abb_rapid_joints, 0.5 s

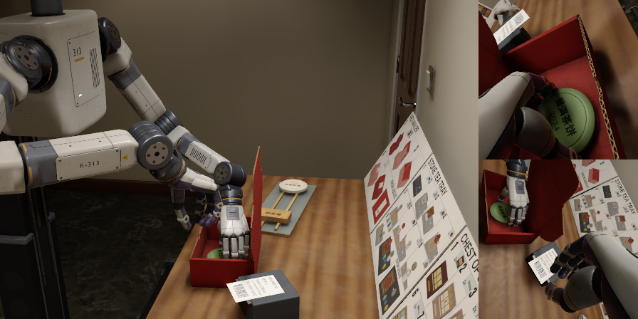R joints 35 73 -46 120 83 -52 -18, 446 -256 275, 0 0 -100, 57 82 0, 16, tips 15 31 124, 21 62 125, 4 62 125, -12 63 122, -28 65 109. L joints 22 23 -50 81 60 -52 -40, 448 40 19, -10 -4 -99, -34 94 -1, 92, tips 15 8 124, 21 -100 125, 4 -98 125, -13 -95 121, -28 -95 107. Torso joints 891. Base. Camera 721 -1237 786, -17 92 -35, 99 17 -2
T_ROB_R: MoveAbsJ [34.9,73.0,-46.5,119.8,83.2,-52.4,-17.6], vmax, fine, tool0;
T_ROB_R: g_MoveTo 15.8;
T_ROB_R: Set_thumb [15.4,31.4,124.0];
T_ROB_R: Set_index [20.7,62.3,125.2];
T_ROB_R: Set_middle [3.9,62.1,125.4];
T_ROB_R: Set_ring [-12.5,63.1,121.8];
T_ROB_R: Set_little [-27.7,64.7,109.3];
T_ROB_L: MoveAbsJ [22.0,23.4,-50.3,81.5,60.4,-52.2,-39.7], vmax, fine, tool0;
T_ROB_L: g_MoveTo 92.3;
T_ROB_L: Set_thumb [15.4,8.2,124.1];
T_ROB_L: Set_index [20.9,-99.7,125.1];
T_ROB_L: Set_middle [3.7,-98.5,125.3];
T_ROB_L: Set_ring [-12.6,-94.5,121.5];
T_ROB_L: Set_little [-27.7,-95.1,107.0];
Set_torso [891.3];
Set_base [0.0,0.0,0.0];

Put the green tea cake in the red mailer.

T_ROB_R: g_MoveTo 15.6;
T_ROB_R: Set_thumb [15.4,31.3,124.0];
T_ROB_R: Set_index [20.7,63.1,125.2];
T_ROB_R: Set_middle [3.9,62.0,125.4];
T_ROB_R: Set_ring [-12.5,63.2,121.8];
T_ROB_R: Set_little [-27.6,64.3,109.5];
T_ROB_L: MoveAbsJ [22.1,23.4,-50.4,81.3,60.2,-52.4,-39.6], vmax, fine, tool0;
T_ROB_L: g_MoveTo 96.0;
T_ROB_L: Set_thumb [15.4,17.2,119.6];
T_ROB_L: Set_index [21.0,-110.3,121.9];
T_ROB_L: Set_middle [3.7,-112.1,123.3];
T_ROB_L: Set_ring [-12.6,-110.1,119.5];
T_ROB_L: Set_little [-27.7,-104.3,101.9];
Set_base [0.0,-0.2,0.0];
